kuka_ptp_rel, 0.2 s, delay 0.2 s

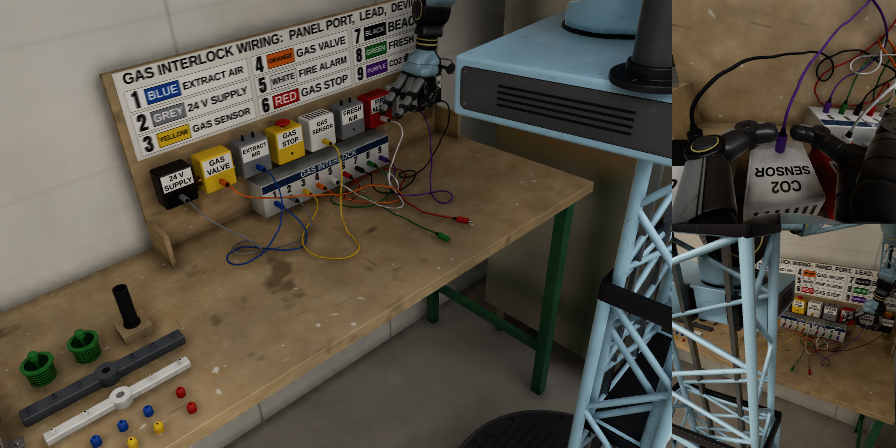R joints 44 75 21 69 -16 42 -117, 751 -391 150, 4 17 -98, -2 99 17, 14, tips 0 -20 158, 30 125 157, 0 17 160, -30 120 161. Torso joints 831. Base. Camera -261 834 757, 65 -55 -53, -69 -72 -9

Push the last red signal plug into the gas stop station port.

PTP_REL {A1 0.69, A2 -3.16, A3 -0.58, A4 4.97, A5 0.96, A6 -2.39, A7 2.91}
GRIP(13.9)
